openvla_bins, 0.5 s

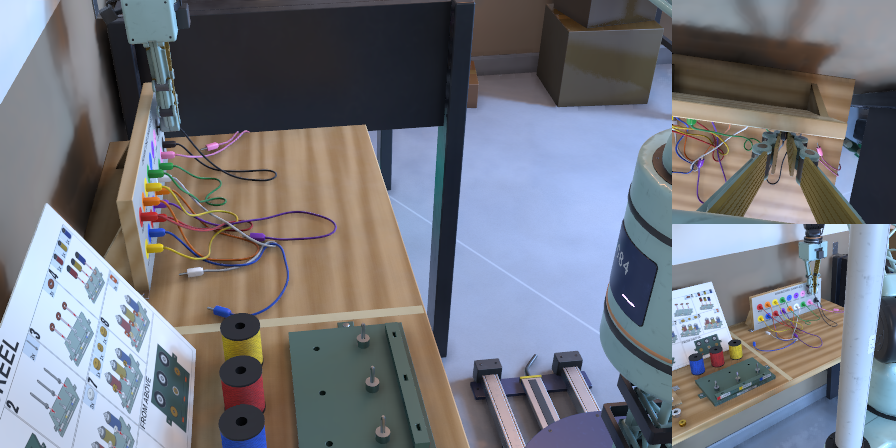R -308 -198 1444, 3 83 56, -11 -55 83, 12. Base. Camera 766, -2 -83 -56

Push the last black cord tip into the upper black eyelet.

122 128 128 128 127 129 0 128 128 128
